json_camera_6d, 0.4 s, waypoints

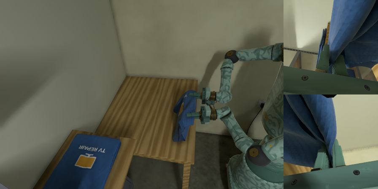R 332 6 1192, -95 -4 29, -16 -76 -63, 8. L 279 129 1052, -99 8 13, 15 76 63, 8. Base. Camera 1042, -12 -76 -64
{"right": {"position": [0.332, 0.006, 1.192], "rotation": [-0.252, 0.650, -0.717, -0.159, -0.759, -0.632], "gripper": 0.008}, "left": {"position": [0.279, 0.129, 1.052], "rotation": [0.048, -0.645, 0.763, 0.148, 0.760, 0.633], "gripper": 0.008}, "base": [0.000, 0.000, 0.000]}

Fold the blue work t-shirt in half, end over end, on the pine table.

{"right": {"position": [0.331, 0.003, 1.189], "rotation": [-0.252, 0.650, -0.717, -0.158, -0.759, -0.632], "gripper": 0.007}, "left": {"position": [0.279, 0.125, 1.049], "rotation": [0.048, -0.645, 0.763, 0.146, 0.760, 0.634], "gripper": 0.006}, "base": [0.000, 0.000, 0.000]}
